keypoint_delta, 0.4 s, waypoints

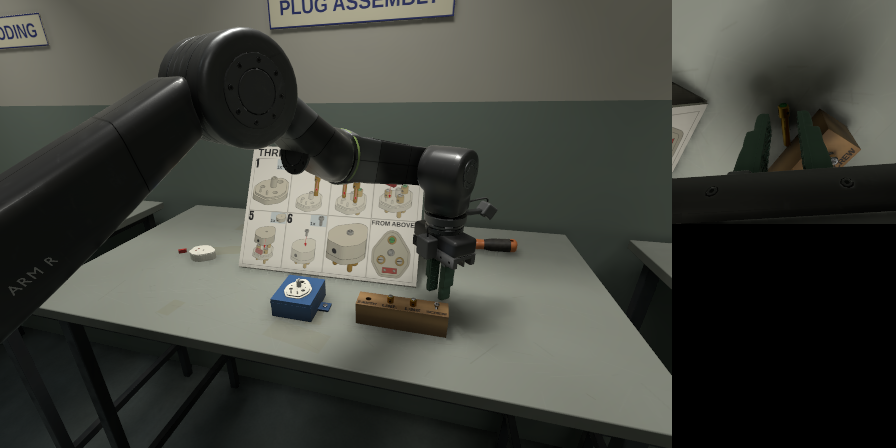R 181 367 547, 0 100 -1, 40 -1 -92, 23. Base. Camera 417, -1 39 92, 100 3 0

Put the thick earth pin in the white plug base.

R499537499 B500500500
